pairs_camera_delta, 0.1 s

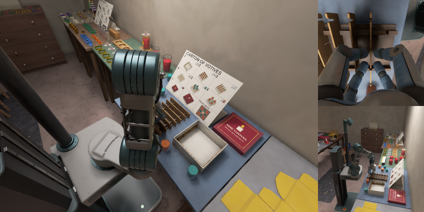R -43 80 791, -4 68 73, -99 -14 7, 23, tips 0 -21 158, 21 0 157, 0 21 157, -21 0 157. Base. Camera 694, 4 -68 -73

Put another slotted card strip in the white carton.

position x=+1 y=+2 z=+1 rotation rx=+0.1 ry=+0.1 rz=+0.0 thumb thumb_x=+0 thumb_y=+0 thumb_z=+0 index index_x=+0 index_y=+0 index_z=+0 middle middle_x=+0 middle_y=+0 middle_z=+0 ring ring_x=+0 ring_y=+0 ring_z=+1 | base forward=+0 left=+0 turn_left=+0.0
